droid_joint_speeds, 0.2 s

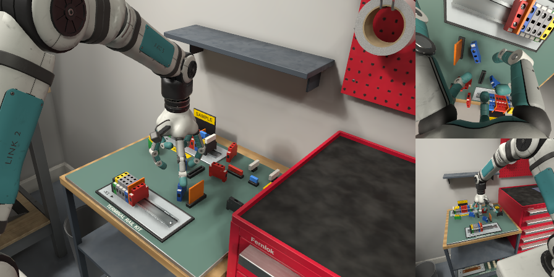R joints -13 30 93 1 57 -35, 613 132 107, -1 1 -100, 67 74 0, 102, tips 0 -123 124, 35 -11 147, 16 22 108, -16 22 108, -35 -11 147. Torso joints 594. Base. Camera 4 -411 650, 70 51 -50, 61 -80 3

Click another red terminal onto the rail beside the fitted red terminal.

[0.22, 0.48, -0.81, -0.02, 0.32, 1.17, 0.35, 0.000, 0.000, 0.000, 0.000, 0.000, 0.000, 0.000, 0.000, 0.000, 0.000, 0.000, 0.000, 0.000, 0.000, 0.000, 0.000, 0.000, 0.000, 0.00]
